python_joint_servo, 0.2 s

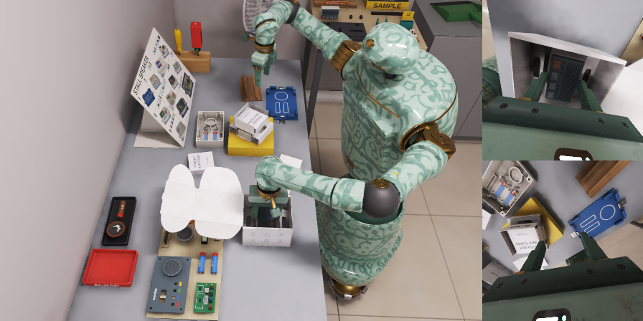R joints 127 72 -90 123 -119 132 -129, 400 -320 214, 1 0 -100, -71 -70 -1, 68. L joints 119 31 -113 89 -102 91 -85, 563 174 82, -1 0 -100, 94 -35 -1, 60. Torso joints 230. Base. Camera 866 814 1126, -21 -63 -75, -95 32 1
right.servo_j([2.217, 1.251, -1.567, 2.155, -2.079, 2.300, -2.246])
right.gripper.move(0.068)
left.servo_j([2.074, 0.546, -1.976, 1.551, -1.784, 1.587, -1.476])
left.gripper.move(0.060)
torso.move(0.230)
base.move(0.000, 0.000, 0.000)

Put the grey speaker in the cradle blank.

left.servo_j([2.035, 0.547, -1.981, 1.554, -1.801, 1.549, -1.451])
left.gripper.move(0.051)
